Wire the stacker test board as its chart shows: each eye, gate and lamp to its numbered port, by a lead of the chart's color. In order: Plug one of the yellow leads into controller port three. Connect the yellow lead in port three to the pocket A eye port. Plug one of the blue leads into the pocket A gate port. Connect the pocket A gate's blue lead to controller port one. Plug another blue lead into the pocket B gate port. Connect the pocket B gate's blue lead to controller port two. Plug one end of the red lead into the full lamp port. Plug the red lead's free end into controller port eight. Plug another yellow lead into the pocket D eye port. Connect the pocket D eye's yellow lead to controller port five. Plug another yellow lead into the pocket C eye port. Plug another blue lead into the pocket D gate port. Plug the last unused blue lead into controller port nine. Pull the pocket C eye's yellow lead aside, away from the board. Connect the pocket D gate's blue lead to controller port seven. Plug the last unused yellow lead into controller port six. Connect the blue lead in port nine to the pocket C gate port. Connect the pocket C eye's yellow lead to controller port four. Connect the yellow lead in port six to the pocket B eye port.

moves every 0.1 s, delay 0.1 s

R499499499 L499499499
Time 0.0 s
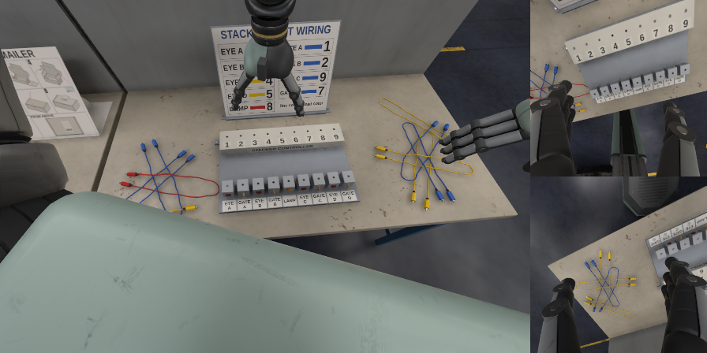C562 R617587303500600500404500528126t500425645i523574647m500574647r477574647e627491232 L510587343500600500596500472126t500576645i523426647m500426647r477426647e439496322 E516562

Li500498499r500498499
Li500490495r500490495
Li500486493r500486493
Li500480489r500480489
Li500484491r500484491
Li500487491r500487491
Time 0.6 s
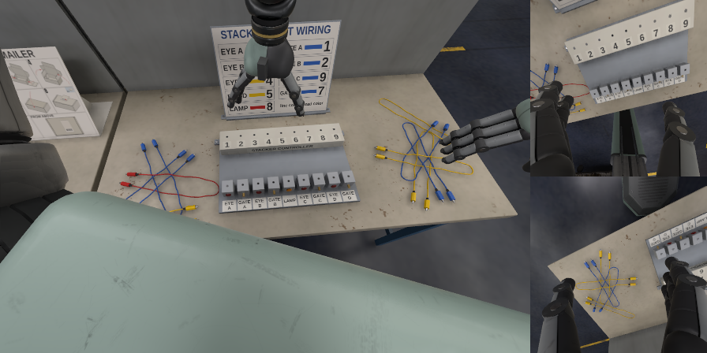C562 R617587303500600500404500528126t500425645i523574647m500574647r477574647e627491232 L510587343500600500596500472126t500576645i523410638m500426647r477410638e439496322 E516562

Li500491492r500491492
hold
hold
Ri500503499r500503499
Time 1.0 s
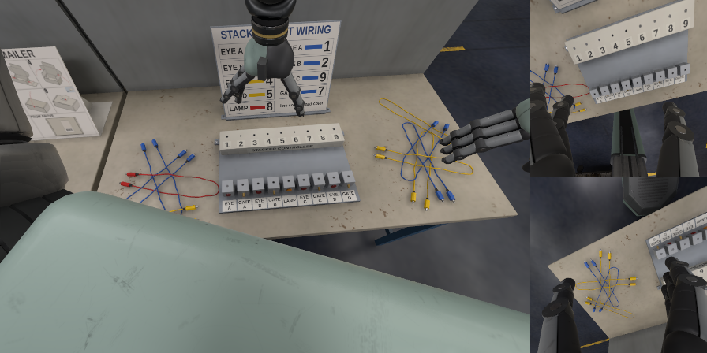C562 R617587303500600500404500528126t500425645i523574647m500574647r477574647e627491232 L510587343500600500596500472126t500576645i523399630m500426647r477399630e439496322 E516562

Ri500511495r500511495 Li500499500r500499500
Ri500517491r500517491
Ri500519489r500519489
Ri500514491r500514491
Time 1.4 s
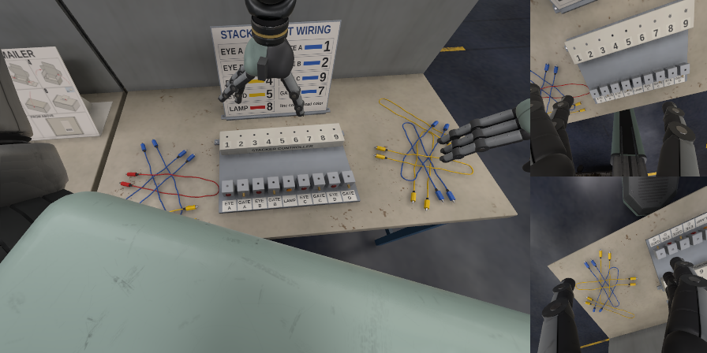C562 R617587303500600500404500528126t500425645i523582643m500574647r477582643e627491232 L510587343500600500596500472126t500576645i523397628m500426647r477397628e439496322 E516562

Ri500512491r500512491
Ri500509493r500509493
hold
Ri500504497r500504497
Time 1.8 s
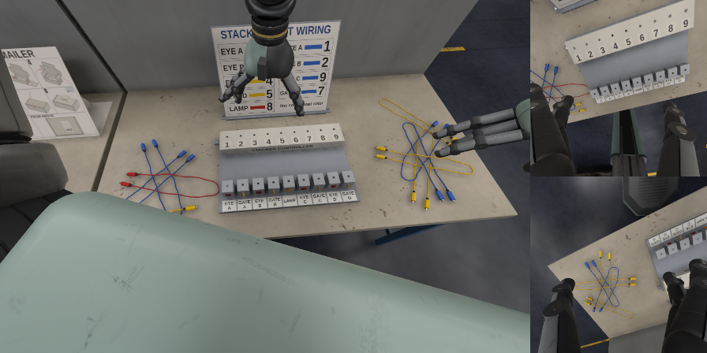C562 R617587303500600500404500528126t500424645i523598632m500574647r477598632e627491232 L510587343500600500596500472126t500576645i523398629m500426647r477398629e439496322 E516562

R498498499t500504500m500496500 Lt500496500m500504500
R498496499t500507500m500493500e502503502 L499497499t500493500m500507500
R499496499t500510500m500490500e503504502 L498496499t500490500m500510500
Rt500511500m500490500 Lt500489500m500511500
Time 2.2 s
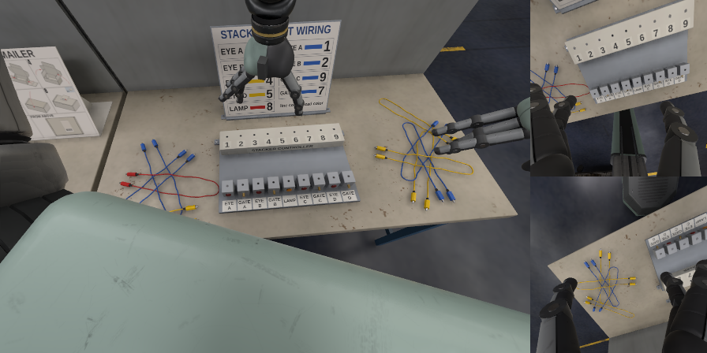C562 R617586303500600500404500528118t500431645i523603629m500567647r477603629e628492232 L510586343500600500596500472119t500569645i523398629m500433647r477398629e439496322 E516562

Rt500510500m500489500 L499499499t500491500m500511500
Rt500508500m500489500 Lt500492500m500511500
Rt500506499m500489499 Lt500494500m500511500
Rt500506499m500489499 Lt500494500m500511500
